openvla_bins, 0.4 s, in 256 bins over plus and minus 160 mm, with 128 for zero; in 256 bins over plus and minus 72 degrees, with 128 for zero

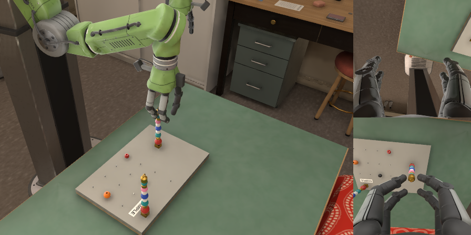R -34 -14 916, -4 77 63, 46 -55 70, 21, tips 18 -19 147, 18 19 147, -18 19 147, -18 -18 147. L 8 -262 1112, -4 77 64, -34 59 -73, 126, tips 18 74 147, 18 -74 147, -18 -74 147, -18 74 147. Base. Camera 726, 4 -77 -63

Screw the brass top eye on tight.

127 121 137 132 58 70 43 128 128 128 128 128 128 128 128 128 128 128 128 128 128 128 128 128 128 255 128 128 128 128 128 128 128 128 128 128 128 128 128 128 128
